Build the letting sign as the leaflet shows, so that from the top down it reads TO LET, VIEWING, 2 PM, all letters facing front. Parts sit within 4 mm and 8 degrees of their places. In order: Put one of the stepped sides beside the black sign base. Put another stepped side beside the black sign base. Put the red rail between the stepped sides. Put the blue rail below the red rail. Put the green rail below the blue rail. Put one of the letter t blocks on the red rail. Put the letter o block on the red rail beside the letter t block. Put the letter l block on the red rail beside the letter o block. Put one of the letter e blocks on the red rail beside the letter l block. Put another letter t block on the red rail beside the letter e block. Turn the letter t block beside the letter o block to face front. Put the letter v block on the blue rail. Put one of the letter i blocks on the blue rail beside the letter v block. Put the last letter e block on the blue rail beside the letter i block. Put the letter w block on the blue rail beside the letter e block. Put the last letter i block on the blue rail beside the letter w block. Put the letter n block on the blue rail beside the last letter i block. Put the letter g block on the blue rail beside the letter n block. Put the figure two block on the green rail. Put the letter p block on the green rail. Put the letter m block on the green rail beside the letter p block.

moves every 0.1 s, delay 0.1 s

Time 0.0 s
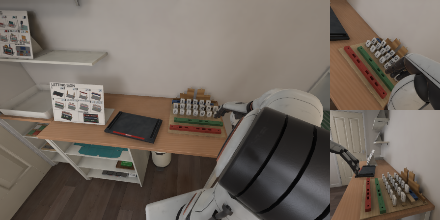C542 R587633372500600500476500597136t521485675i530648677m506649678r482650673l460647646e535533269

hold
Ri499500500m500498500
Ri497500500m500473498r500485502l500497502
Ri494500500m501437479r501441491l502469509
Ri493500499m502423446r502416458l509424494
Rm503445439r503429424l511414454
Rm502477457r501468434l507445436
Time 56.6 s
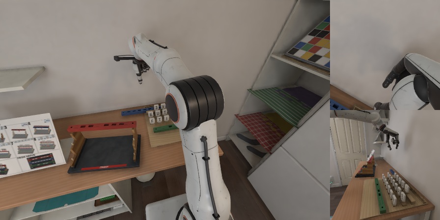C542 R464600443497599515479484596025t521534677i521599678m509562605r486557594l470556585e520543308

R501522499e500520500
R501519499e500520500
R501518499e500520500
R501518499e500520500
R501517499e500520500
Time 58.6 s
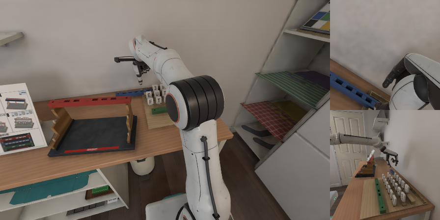C542 R464601443497599515479484596025t521534677i521599678m509562605r486557594l470556585e520543308

R501519499e500520500
R500517499e500520500
R501513499e500520500
R501509499e500516500
Re500508500
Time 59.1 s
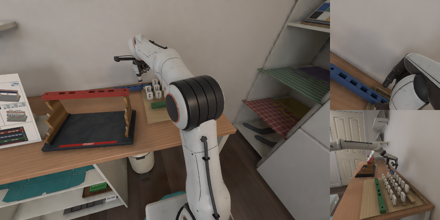C542 R464599443497599515479484596025t521534677i521599678m509562605r486557594l470556585e520543308

hold
R501500499
hold
hold
R501500499
R501506499
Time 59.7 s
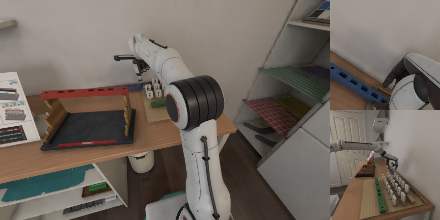C542 R464599443497599515479484596025t521534677i521599678m509562605r486557594l470556585e520543308

R500513499
R500518499
R501516498501500500500
R501509498
R501502499
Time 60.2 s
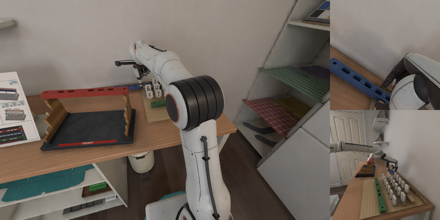C542 R464606443497599516479484596025t521534677i521599678m509562605r486557594l470556585e520543307

hold
hold
Rt505507501i502505500
Rt506511500i502507501
Rt505511499i502508501
Rt503513498i502508501
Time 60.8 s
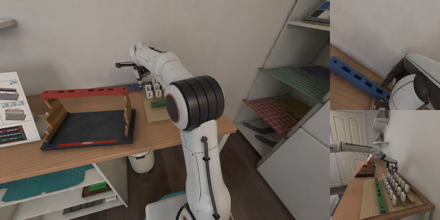C542 R464606443497599516479484596020t526542677i523604679m509562605r486557594l470556585e520543308

Rt502513498i502506500
Rt502511498i503506500
Rt502511498i503506500
Rt502511497i503506500
Rt502511498i503506500
